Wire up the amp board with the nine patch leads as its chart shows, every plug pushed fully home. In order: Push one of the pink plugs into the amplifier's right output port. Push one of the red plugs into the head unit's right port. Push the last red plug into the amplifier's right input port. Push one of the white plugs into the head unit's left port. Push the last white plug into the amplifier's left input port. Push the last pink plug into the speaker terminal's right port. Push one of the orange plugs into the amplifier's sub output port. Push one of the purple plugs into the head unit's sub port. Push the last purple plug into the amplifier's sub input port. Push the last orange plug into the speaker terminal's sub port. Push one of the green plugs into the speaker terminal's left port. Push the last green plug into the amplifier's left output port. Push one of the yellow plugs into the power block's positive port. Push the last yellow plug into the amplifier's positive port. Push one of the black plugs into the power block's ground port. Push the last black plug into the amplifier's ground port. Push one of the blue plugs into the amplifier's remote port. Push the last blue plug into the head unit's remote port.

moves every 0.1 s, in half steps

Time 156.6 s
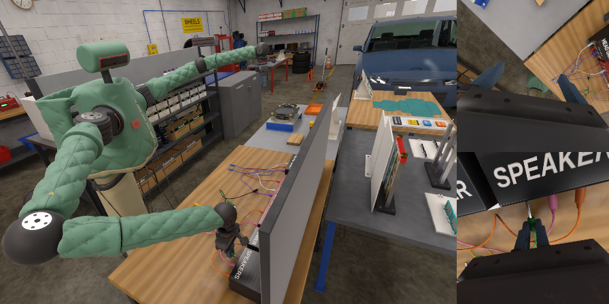C530 R480698389500600500451500413013e375593334 L550591632499600500509500400110e437555689

hold
hold
hold
hold
hold
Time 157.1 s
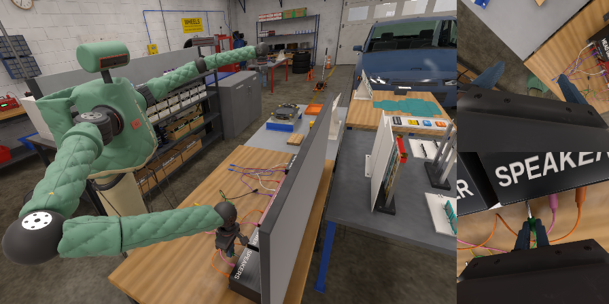C530 R480697389500600500451500413013e376593334 L549591632500600500509500400110e437555689

hold
R498498500
R503498496
R505498495
R507496495
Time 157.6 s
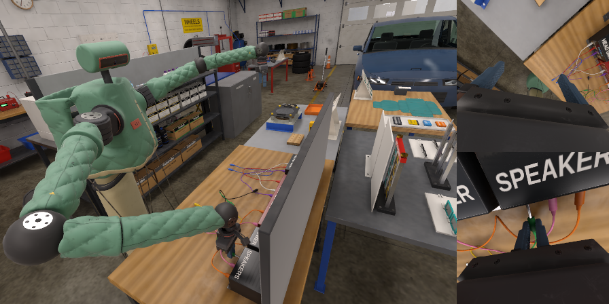C530 R481698388500600500451500413013e376593335 L549591632499600500509500400110e437555689

R507496495
R509496495
R509498495
R511498494
R509500493
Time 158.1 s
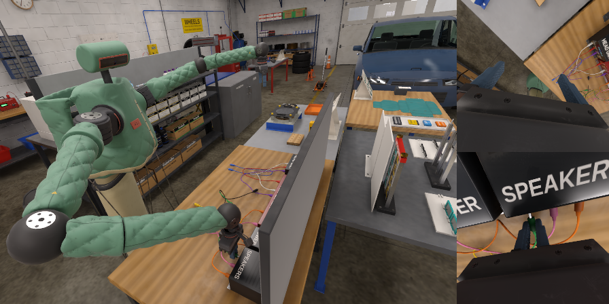C530 R483698387500600500451500413013e377593335 L549591632500600500509500400110e437555689

R509498495
R509498493
R509498493
R509498493
R509498493
